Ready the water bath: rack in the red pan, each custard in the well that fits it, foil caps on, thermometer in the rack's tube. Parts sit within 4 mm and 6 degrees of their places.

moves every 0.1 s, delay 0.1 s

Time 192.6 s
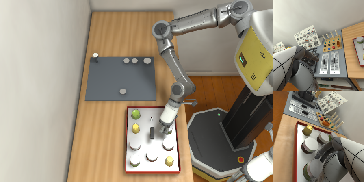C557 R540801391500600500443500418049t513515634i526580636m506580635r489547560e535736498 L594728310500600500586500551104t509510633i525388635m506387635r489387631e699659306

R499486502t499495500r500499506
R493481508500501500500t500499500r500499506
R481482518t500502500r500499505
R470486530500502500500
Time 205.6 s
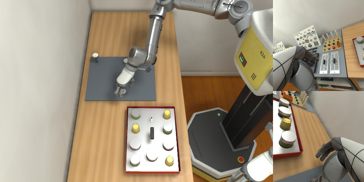C557 R483797447500600500428500430058t513514634i525588636m507587635r489543571e541714538 L594728310500600500586500551104t509510633i525388635m506387635r489387631e699659306

R493526518
R498522508
R500511502
R501504501
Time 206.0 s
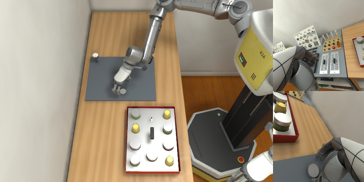C557 R480807455501600500427500431058t513514634i525588636m507587635r489543571e542718540 L593728310500600500586500551104t509510633i525388635m506387635r489387631e699659306

hold
hold
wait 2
R501499500
R501499499
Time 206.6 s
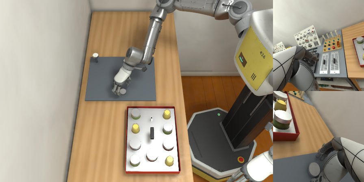C557 R480808455500600500427500431058t513514634i525588636m507587635r489543571e542719539 L593728310500600500586500551104t509510633i525388635m506387635r489387631e699659306

hold
hold
hold
R500505501t501503500i500497499m500497500
R500511502t501505500i500495499m500495500
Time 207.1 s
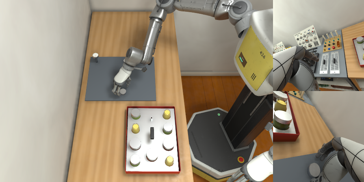C557 R480808455500600500427500431058t513514634i525588636m507587635r489543571e542720539 L594728310500600500586500551104t509510633i525388635m506387635r489387631e699659306

R500512502t501505500i500495500m500495500
R500509502t501504500i500495500m500495500
R501505501t501504500i500496500m500495500
Ri500495500m500495500
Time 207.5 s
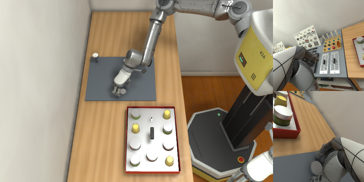C557 R479813455500600500427500431047t513519634i525582635m507582635r489543571e543723538 L593728310500600500586500551104t509510633i525388635m506387635r489387631e699659306

Rt501503500i500496500m500495500
Rt501503500i500496500m500495500
Rt501504500i500495500m500495500
Rm500495500
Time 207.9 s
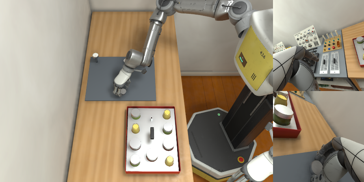C557 R479813455500600500427500431039t514522634i525578635m507576635r489543571e543723538 L594728310500600500586500551104t509510633i525388635m506387635r489387631e699659306

Rt500499500i500495500m500501500
Ri500495500m500501500
Rt500505499i500499499m500498499
Rt501511498i500498499m500494498r500500498
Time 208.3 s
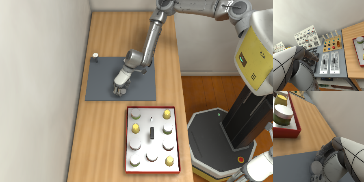C557 R479813455500600500427500431036t514522634i526573636m507575635r489543571e543723538 L594728310500600500586500551104t509510633i525388635m506387635r489387631e699659306

Rt501516498i499496499m500493498r500500497
R501499501t501514498i499494499r500500497
R501492501t501512498r500500497
R501483500t501512498m500493498r500500497
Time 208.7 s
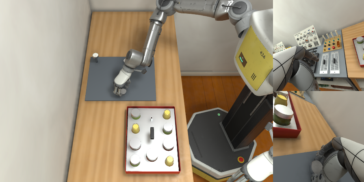C557 R479813455500600500427500431033t514525634i526573635m507574635r489543568e543723538 L594728310500600500586500551104t509510633i525388635m506387635r489387631e699659306

R503470496t501512498r500500497
R506461491500499500500t501512498r500501497
R512455480500498500500t501512497r500501497e493472496
R517457471500497500500t501512497r500501497e492473492
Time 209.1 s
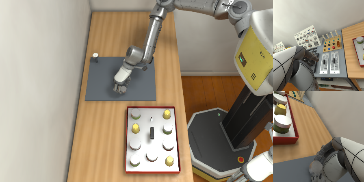C557 R480803454500600500427500431033t514525634i526573635m507574635r489544564e542717540 L593728310500600500586500551104t509510633i525388635m506387635r489387631e699659306

R522463462500496500500t501512497e489481484
R525471457500495499500t501512498r500501498e488489479
R527478453500495499500t501512498e487494474
R528483452500494500500t501512498r499502499e487497471
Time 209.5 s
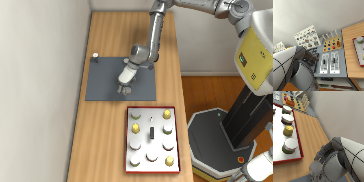C557 R488787439500600500431500427033t514525634i526573635m507574635r489545561e539708535 L594728310500600500586500551104t509510633i525388635m506387635r489387631e699659306

R528487451500493500500t501512497e487499468
R529490451500493500500t501512497e487501464
R529493451500493500500t501512497
R529495450500493500500t501512498
